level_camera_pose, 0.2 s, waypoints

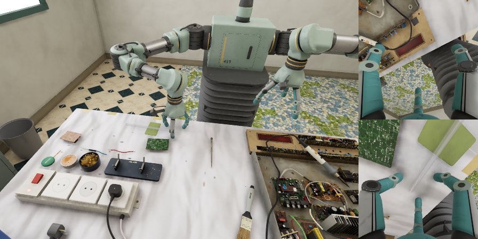R -4 584 635, 1 100 1, 16 -1 99, 73, tips 0 -45 147, 39 22 147, -38 22 147. L 393 417 610, 0 100 0, -99 0 13, 142, tips 0 82 147, 71 -41 147, -71 -41 147. Camera 601, 2 64 77, 100 -3 0
R499646409501600501516499599073t500500500i500500500m500500500 L598604402500600500401500513142t500500500i500500500m500500500

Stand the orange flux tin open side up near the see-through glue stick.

R499645409500600501515499599074
